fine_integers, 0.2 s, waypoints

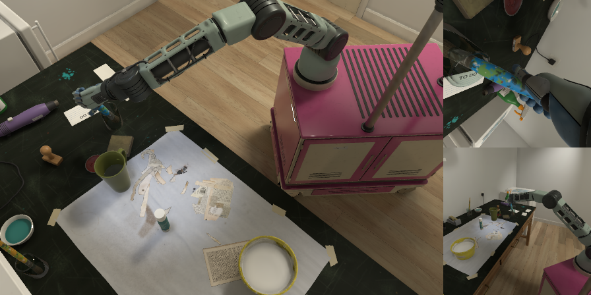R 1115 253 159, 61 -73 -31, 67 69 -28, 0, tips 54 81 67, 19 46 70, 4 46 70, -10 43 66, -25 41 57. Camera 710 982 960, -2 -53 -85, -100 4 0
111548,25270,15901,5583,18859,-7836,0,5443,8092,6652,1875,4592,6970,420,4626,6963,-1033,4300,6599,-2455,4069,5707

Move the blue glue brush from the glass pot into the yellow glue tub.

111632,25222,15935,5746,18848,-7784,0,5451,8152,6611,1874,4875,7354,420,4026,5963,-1033,3800,5599,-2455,3769,4907
